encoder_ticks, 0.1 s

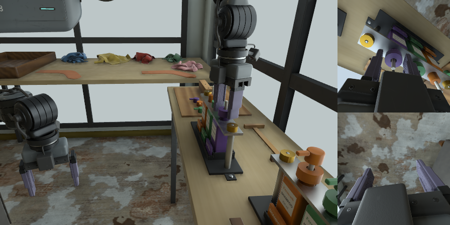R joints 7 -5 -37 91 0 -99 38, 391 24 750, 0 0 -100, 0 -100 0, 94. L joints 112 -4 130 92 52 21 98, 496 459 939, 0 0 -100, -100 -8 0, 46. Torso joints 420. Base. Camera 938 128 1163, -85 34 -40, 37 93 1
2125,1989,1625,3078,2045,920,2477,94,3325,1999,3522,3090,2636,2287,3163,46,420,0,0,2048

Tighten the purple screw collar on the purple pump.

2125,1988,1625,3078,2045,920,2477,94,3326,1999,3524,3091,2633,2289,3476,46,420,0,0,2048
